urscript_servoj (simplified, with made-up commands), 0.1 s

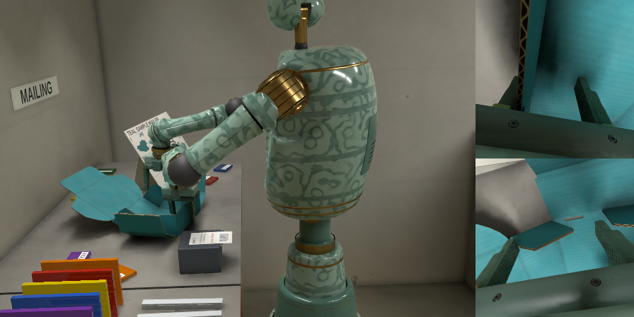R joints 68 7 -76 56 89 -96 -18, 559 -57 80, 10 1 -100, -99 -8 -10, 99. L joints 55 19 -79 84 83 -88 3, 435 36 15, 3 -16 -99, 100 8 2, 55. Torso joints 433. Base. Camera -268 1458 634, 32 -91 -26, -95 -32 -5
right: servoj([1.1849, 0.1193, -1.3181, 0.9709, 1.5477, -1.6812, -0.3136])
right: rq_move(25)
left: servoj([0.9622, 0.3242, -1.3865, 1.4588, 1.4540, -1.5437, 0.0586])
left: rq_move(128)
set_torso([0.433])
set_base([0.000, 0.000, 0.0000])

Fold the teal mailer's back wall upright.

right: servoj([1.1871, 0.1165, -1.3140, 0.9663, 1.5965, -1.7286, -0.3005])
right: rq_move(31)
left: servoj([0.9509, 0.3044, -1.3817, 1.3961, 1.4711, -1.5229, 0.0021])
left: rq_move(126)
set_torso([0.432])
